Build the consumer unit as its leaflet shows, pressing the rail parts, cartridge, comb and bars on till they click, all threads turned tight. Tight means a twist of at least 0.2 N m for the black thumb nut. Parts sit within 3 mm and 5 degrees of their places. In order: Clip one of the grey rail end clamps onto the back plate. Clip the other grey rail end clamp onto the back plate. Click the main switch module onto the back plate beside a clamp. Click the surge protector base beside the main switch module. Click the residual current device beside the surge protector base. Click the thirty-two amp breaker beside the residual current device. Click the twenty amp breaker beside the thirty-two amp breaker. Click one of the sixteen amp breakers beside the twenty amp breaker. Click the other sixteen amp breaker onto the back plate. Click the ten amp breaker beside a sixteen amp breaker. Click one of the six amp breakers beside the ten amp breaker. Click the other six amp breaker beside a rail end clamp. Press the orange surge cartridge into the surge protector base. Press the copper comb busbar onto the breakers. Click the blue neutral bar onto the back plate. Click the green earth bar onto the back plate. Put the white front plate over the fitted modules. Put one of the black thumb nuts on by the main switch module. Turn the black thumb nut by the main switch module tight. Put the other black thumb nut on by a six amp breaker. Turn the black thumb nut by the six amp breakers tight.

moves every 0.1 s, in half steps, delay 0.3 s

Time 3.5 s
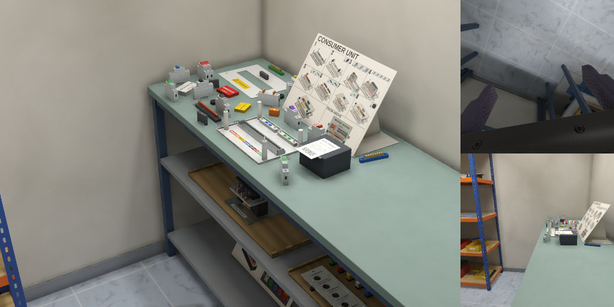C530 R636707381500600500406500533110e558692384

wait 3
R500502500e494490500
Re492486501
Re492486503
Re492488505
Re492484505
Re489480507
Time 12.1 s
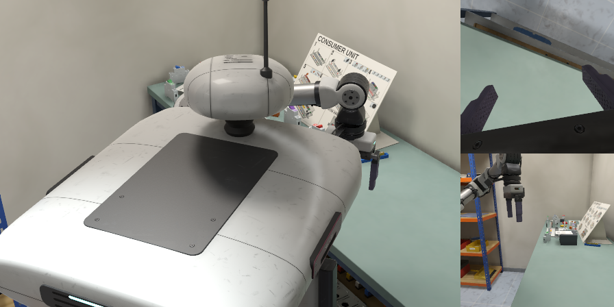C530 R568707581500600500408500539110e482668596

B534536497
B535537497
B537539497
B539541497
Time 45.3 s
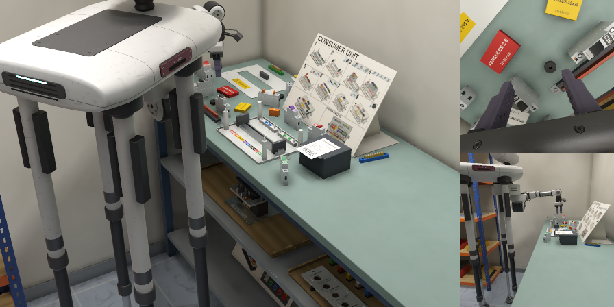C530 R482737819504600504505504400062e405686767

R466502620500472496500
R468502614500474496500
R473506598500478498500
R479508581502484498500
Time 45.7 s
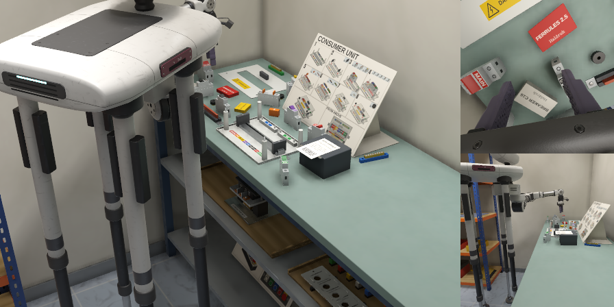C530 R474737845506600503529501404062e415688772

R486514563502488500500
R494526538502492500500
R501534516
R502528504
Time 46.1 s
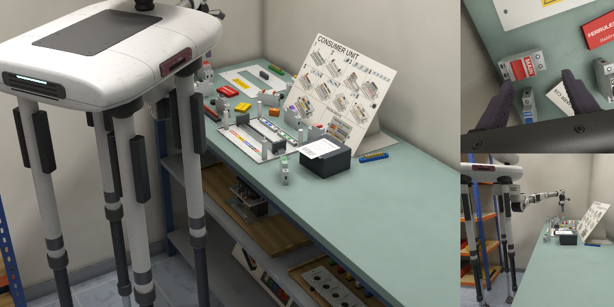C530 R467738865508600503544499410062e433691779

R504514502
R504506500
hold
hold
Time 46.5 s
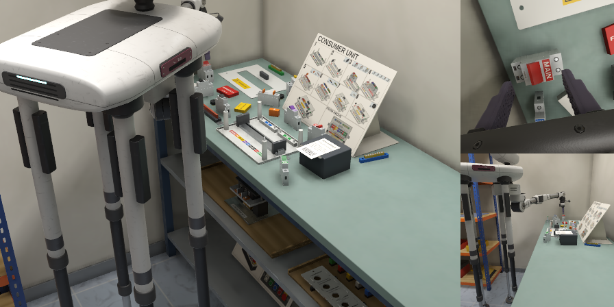C530 R466744870508600504547500412062e440694781

R500520500
R500542502
R500550502
R500542500500500500473
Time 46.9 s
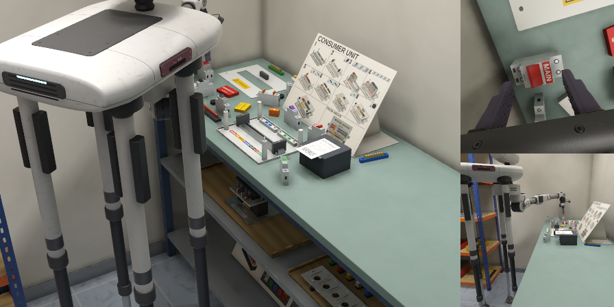C530 R466745870508600504547500412062e440695781

R500526500
R500512500
R502504500
hold
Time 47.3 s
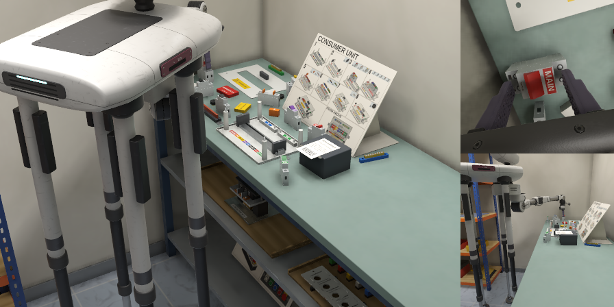C530 R466754870508600504547500412062e438699781

hold
hold
hold
R500480500
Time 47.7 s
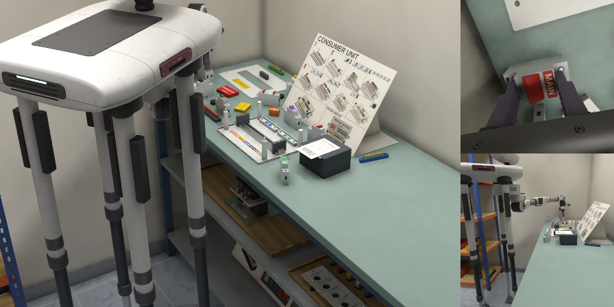C530 R466755871508600504547500412044e438700781

R502456496
R509432481500492500500
R517426459498480500500
R529434432498470500500
R540448408498462500500
R545458393496458502500
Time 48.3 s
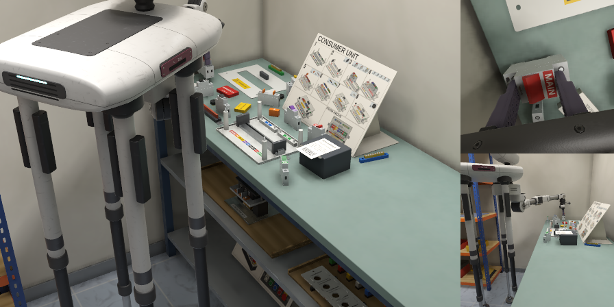C530 R467748869508600504549500413044e436696780

R548464387496454500500
R550470385496450500500
R548474385496448500500
R548476385496448500500
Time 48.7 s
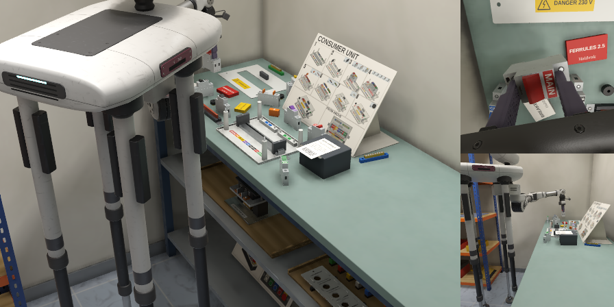C530 R474736852505600505570500429044e421687775

R548480385498446500500
R548484385498446500500e489466481
R546486383498446502500e495482490
R544490383498448502500e500496498
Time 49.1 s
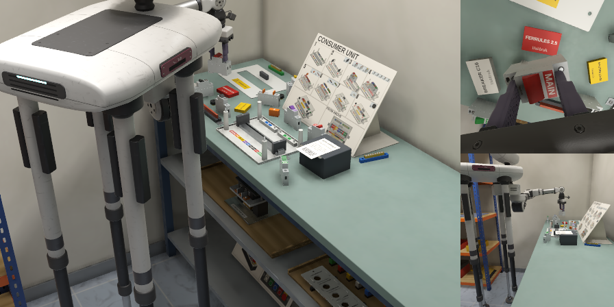C530 R484730828503600506591500459044e412679768

R544494383500448500500e506490498
R544496383500448500500e512500507
R544498381500450500500e521494509
R544506381500452500500e531504518
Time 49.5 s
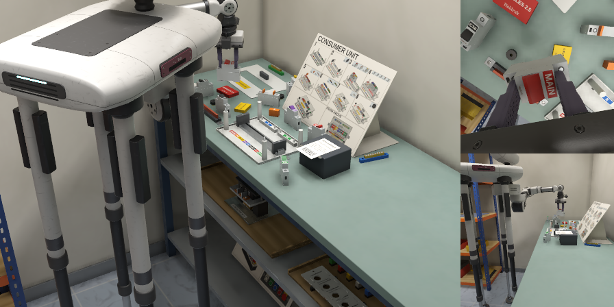C530 R494727803499600506600501496044e411674766

R544512381500456500500e539500521
R537526398500462500500e541496517
R529538422500470500500e537492512
R517544453500482498500
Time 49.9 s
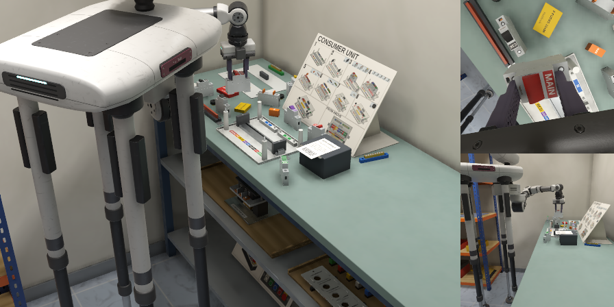C530 R502727778497600507595501532044e415673767

R507542482500492498500
R502532498
R502518500
R500508500
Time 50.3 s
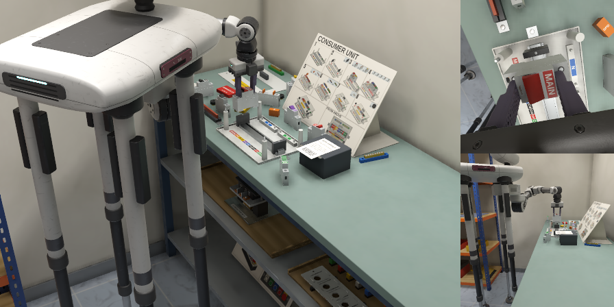C530 R508734761495600507585500552044e422673770

hold
hold
hold
R502512498502500502500
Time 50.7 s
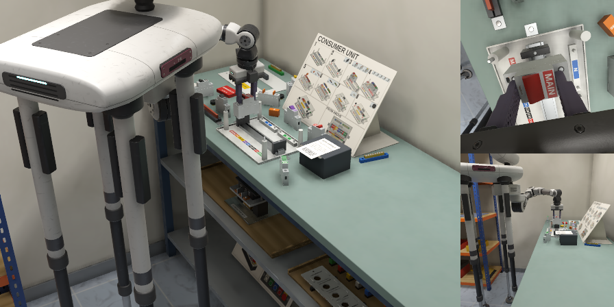C530 R509740761496600507585500553044e423674771

R504526498504500504500
R504536498
R502536500
R498534502
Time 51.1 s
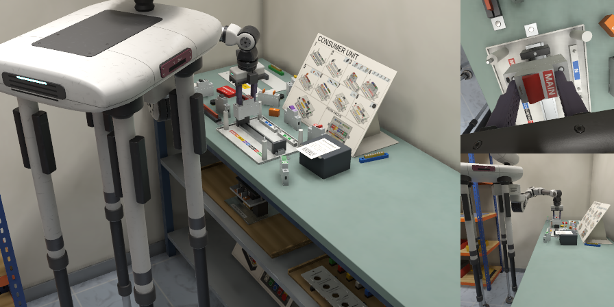C530 R509741761495600508585500553044e423674771

R496530504
R498526502
R498522502
R500522502
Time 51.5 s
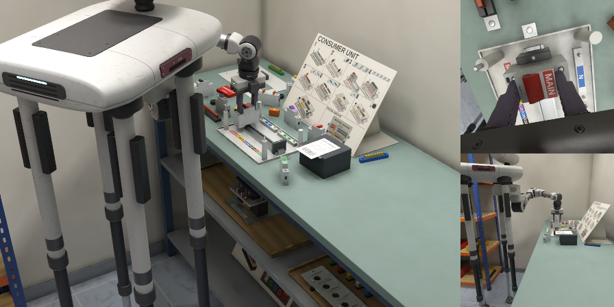C530 R509749761494599509585501553044e425677773

R500528502
R500528502
hold
R500510502
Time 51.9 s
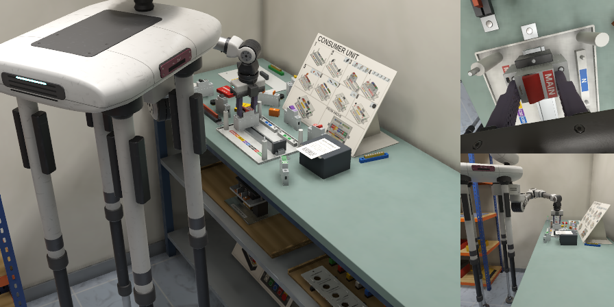C530 R509752761494599509585500553044e426678774

R500496500
R500492500
hold
hold
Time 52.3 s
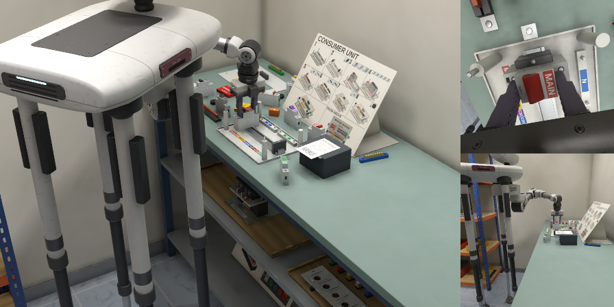C530 R509752761494599508585501553044e425678774

R500496500500500500513
R500498500
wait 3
R500500500
hold
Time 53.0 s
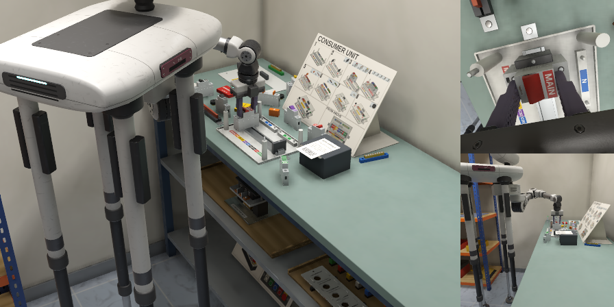C530 R509752761494599508585501553044e425678773

hold
R500480500500500500504e498498498
R502458504500502500500
R510452525498512500500
R523462552496526500500
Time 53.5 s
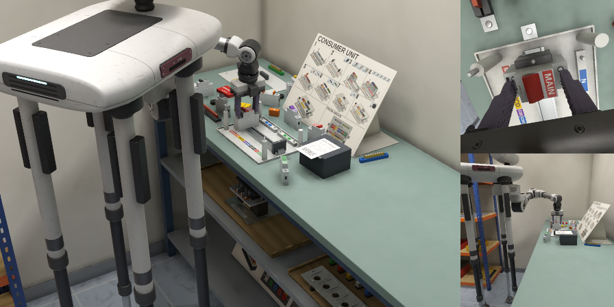C530 R509752761494599508585501553061e425678773

R533476578494542502500
R540486593494554500500
R542492597494560500500
R542494599494562500500
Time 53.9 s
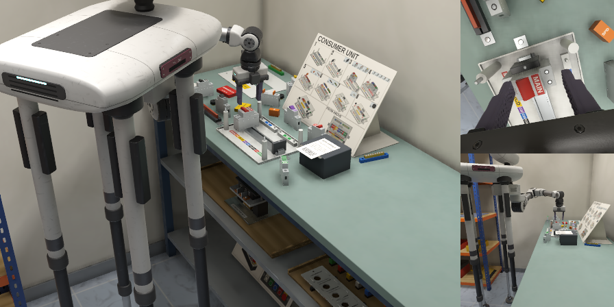C530 R512743769495600507591502541061e425677773

R542498599494562498500
R542500599494560496500
R538506591496550498500
R533512576498540498500
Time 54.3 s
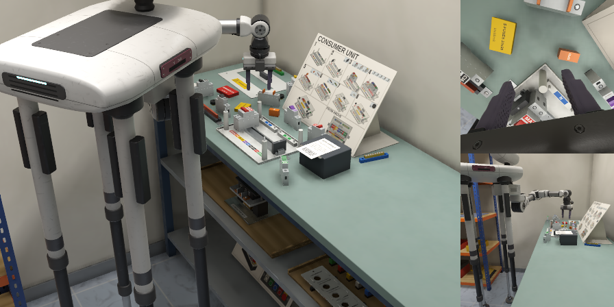C530 R521741789497600503600503499061e432683777

R521526547500524498500
R509534521500510498500
R502530506
R500518500502502500500
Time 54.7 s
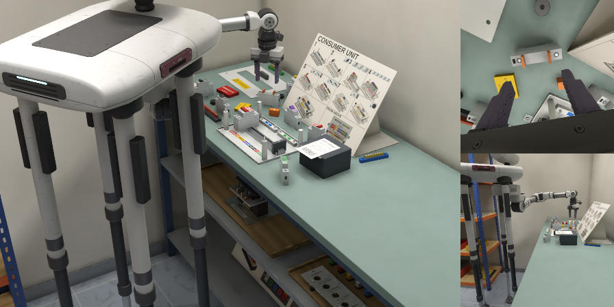C530 R528743807499600499594500466061e442688780

R500510498
R500504500
hold
hold
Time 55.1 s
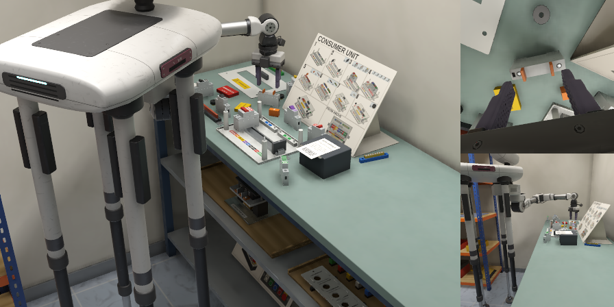C530 R528748808500600500593500463061e443691781

R502512502
R502524502500502500500
R502530502
R500526500500500500474
R500518500
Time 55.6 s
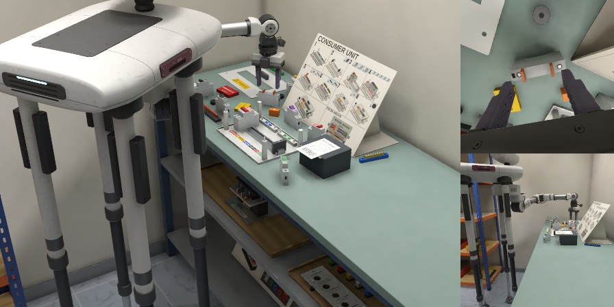C530 R529749808500600500593500463061e443692781

R500510500
hold
hold
hold
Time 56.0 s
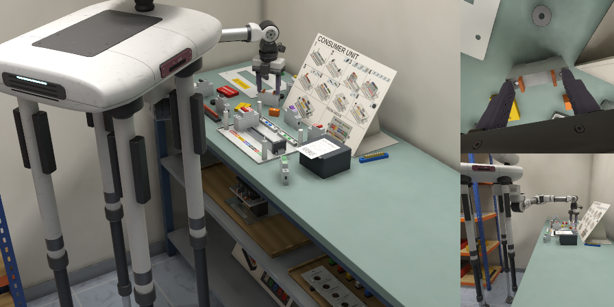C530 R529755808500600500593500462061e443695781

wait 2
R500480500
R500458496
R495436486500490500500
R490428467500480500500e484468493
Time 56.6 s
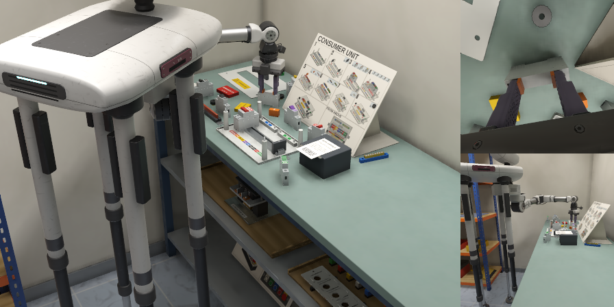C530 R529755808500600500593500462044e443695781

R482430443500468500500
R475438418498458500500
R470446406498450500500
R470452402498448500500
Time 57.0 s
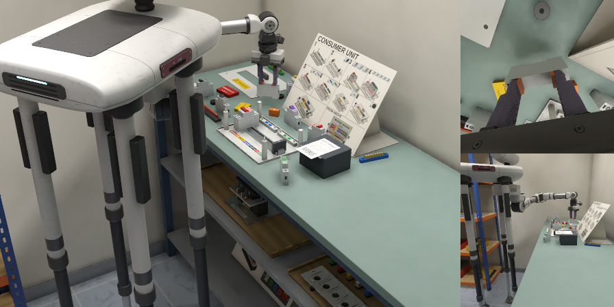C530 R528743805500600500595500469044e442689780

R471456400498448500500
R471460398498448502500
R469464396498448502500e470460476
R469472398498450500500e475490488
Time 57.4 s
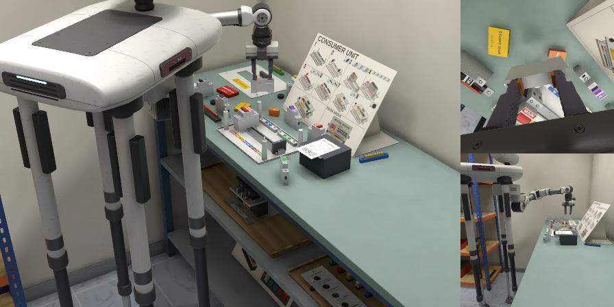C530 R522731787501600501600499503044e433680776

R472492408498458500500e478502495
R477512426498468500500e484498493
R487530457498480502500
R495538484
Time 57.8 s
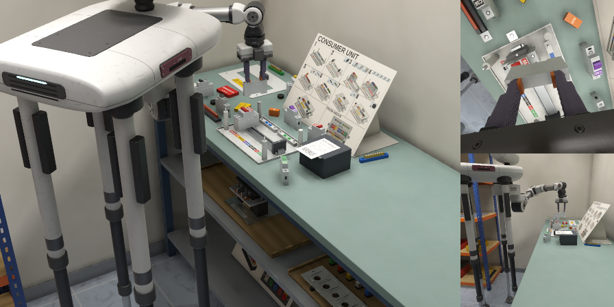C530 R516723765500600501592499539044e426673772

R500532498
R502518500
R500508500
R500502500
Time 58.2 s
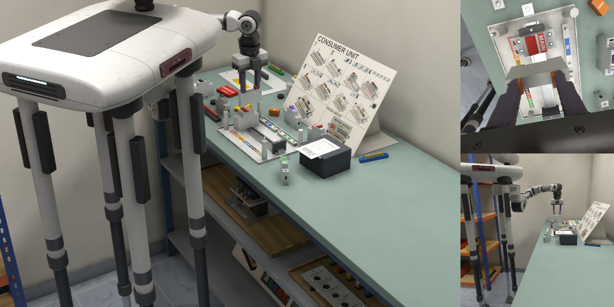C530 R512728755499600500585500553044e424673771

hold
hold
R500514498
R500528498
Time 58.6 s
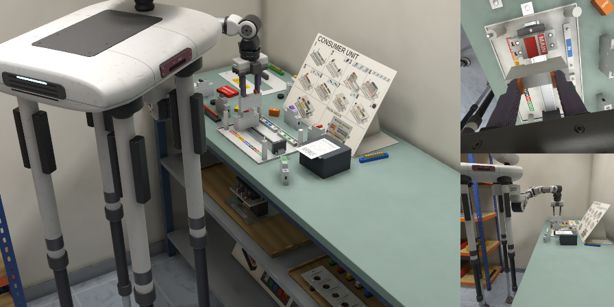C530 R513731755500600500585500553044e424674772

R502538500
R500540502
R498546502
R498554502
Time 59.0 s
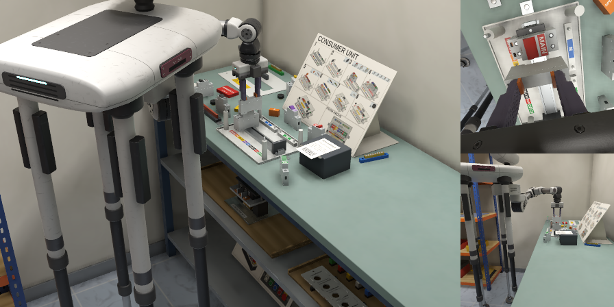C530 R513735755500600500585500553044e425675772

R498556502e501530510
R500552502
R500542502
R500530502
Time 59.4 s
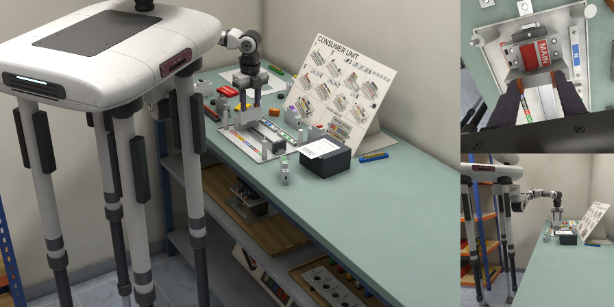C530 R512745755500600500585500553044e425679774

R500522500
R500528500
R500526502
hold
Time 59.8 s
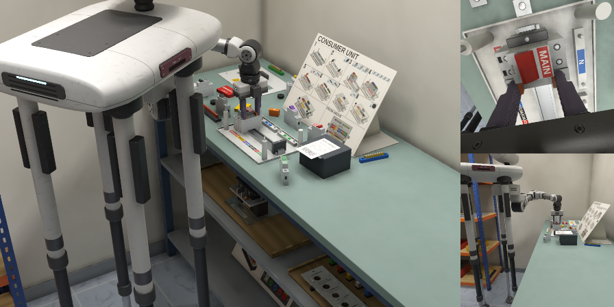C530 R513752755500600500585500553044e426683775

R498512502
R498498502
R500494502
hold
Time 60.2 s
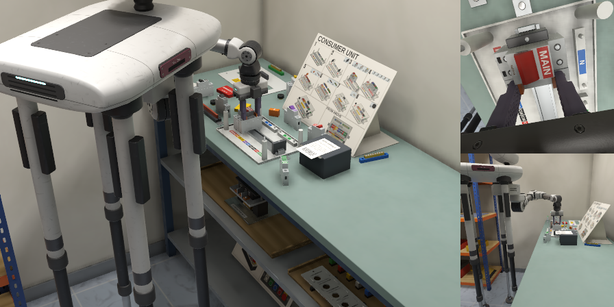C530 R513752755500600501585500553044e426683775

hold
R500496500500500500513
R500498502
hold
hold
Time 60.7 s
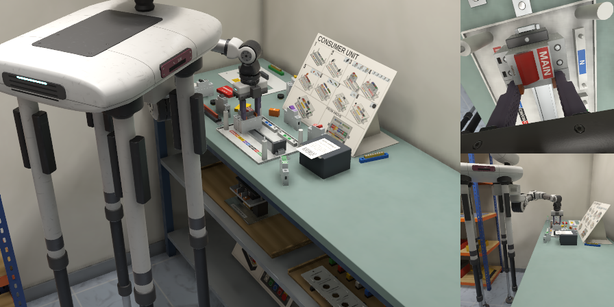C530 R512752755500600500585500553044e425683775

R500500500
hold
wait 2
R498480502500500500504
R493458510500502500500
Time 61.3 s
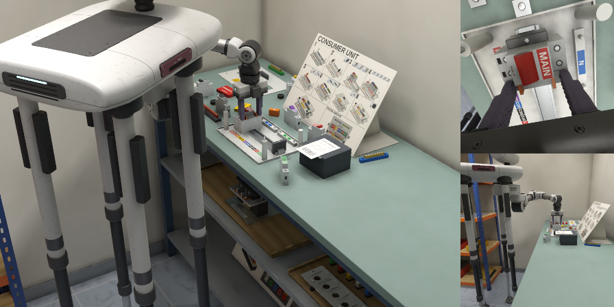C530 R513752756500600500585500553057e425683775

R480450531500504500500
R468452556500506500500
R474458584500506500500
R495464602500508500500e490508499
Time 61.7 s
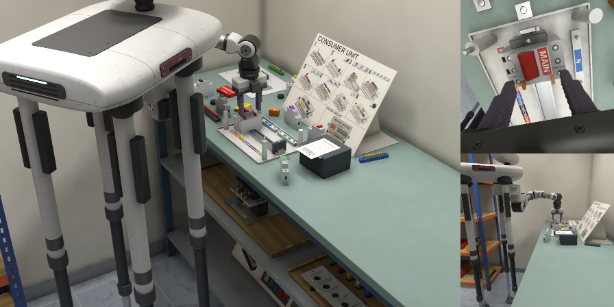C530 R512747757500600500585500552057e424681774

R527474608500510500500e529512516
R553484606502512500500
R572492599502512500500
R582496596502512500500
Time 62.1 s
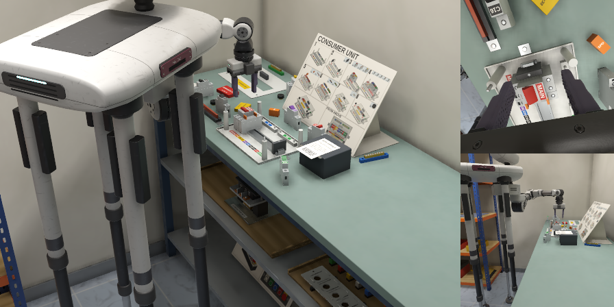C530 R508738776500600499588500547061e418681772

R586500594502512500500
R586500592502510498500
R588500590502510498500
R588500590502512498500
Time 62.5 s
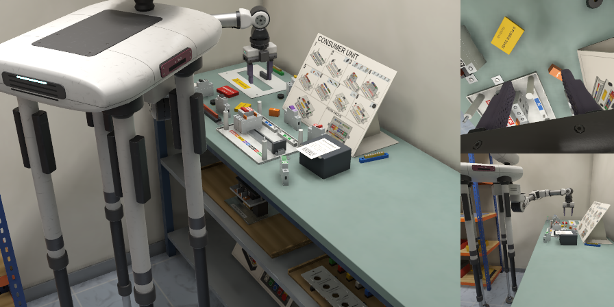C530 R523736797500600499592501540061e433682777

R588502590502512500500
R586506588502510500500
R577510577504506498500
R564514562504506498500
